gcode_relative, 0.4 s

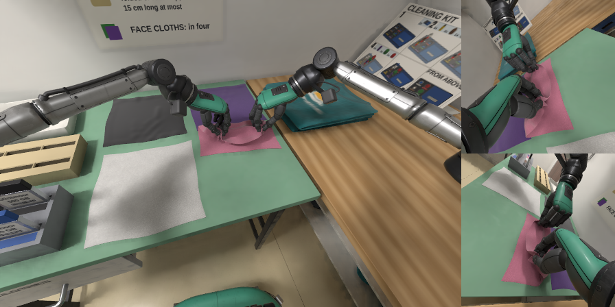R 566 -195 849, -1 9 -100, 16 98 9, 0, tips 15 43 122, 20 57 125, 4 58 125, -13 51 122, -27 53 109. L 567 -58 845, 0 -8 -100, -19 98 -8, 0, tips 16 -48 121, 21 -61 126, 4 -55 124, -12 -52 122, -27 -54 109. Base. Head -10 38. Camera 173 -15 1218, 63 -14 -76, -17 -98 4

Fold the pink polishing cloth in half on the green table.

T1 G91 G1 X-23.8 Y0.6 Z-16.9 A0.1 B0.9 C-0.5 S0.0
T2 G91 G1 X-22.1 Y0.1 Z-16.1 A-0.2 B0.8 C-0.6 S0.0
